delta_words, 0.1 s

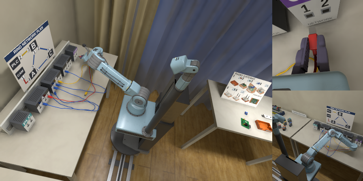R -293 1028 1134, -80 58 18, 23 1 97, 15. Base. Camera 1105, 18 77 61, 97 -22 0

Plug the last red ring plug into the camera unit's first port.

R left 17 down 8 away 2 ccw 2 close 15 B500500500
